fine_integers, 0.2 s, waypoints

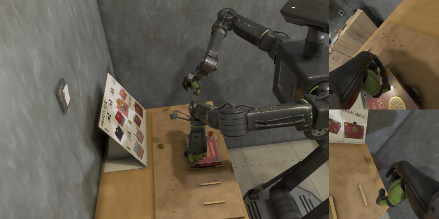R 442 -303 129, 1 0 -100, 64 -77 1, 21, tips 17 22 106, 17 72 108, 7 43 74, -10 41 65, -21 39 60. L 482 74 45, 0 0 -100, -23 -97 0, 8, tips 17 -31 106, 18 -63 108, 7 -45 63, -10 -41 57, -22 -41 51. Base. Camera 550 970 992, 2 -80 -59, -99 6 -11
44171,-30300,12921,29507,10650,60,2073,1701,2216,10625,1653,7239,10792,667,4339,7358,-1010,4071,6536,-2149,3905,5950,48167,7391,4530,-31167,3630,56,840,1747,-3052,10593,1767,-6329,10774,659,-4454,6312,-1026,-4135,5665,-2164,-4123,5146,0,0,0

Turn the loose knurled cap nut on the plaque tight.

44198,-30283,12923,29498,10642,53,2078,1696,2224,10625,1642,7243,10786,668,4389,7306,-1013,4073,6551,-2122,3907,5951,48385,7532,4442,-29377,11214,7,0,1727,-3350,10370,1861,-5661,10491,661,-4434,6368,-1012,-4326,5578,-2156,-4210,5057,1,-24,-2
